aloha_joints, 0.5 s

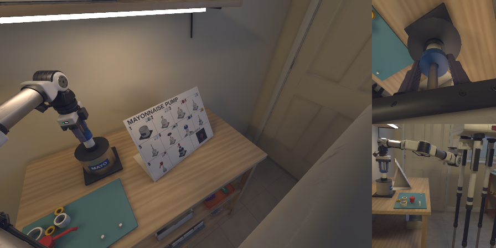R joints -43 105 91 78 74 92 -105, 831 33 211, -1 -1 -100, 94 -33 0, 48. Torso joints 687. Base. Camera 239 -49 638, 62 -44 -65, -58 -82 0
[-0.752, 1.836, 1.588, 1.358, 1.300, 1.611, -1.840, 0.44, 0.687, 0.000, 0.000, 0.000]

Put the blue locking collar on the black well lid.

[-0.748, 1.794, 1.543, 1.357, 1.354, 1.653, -0.931, 0.35, 0.687, 0.000, 0.000, 0.000]
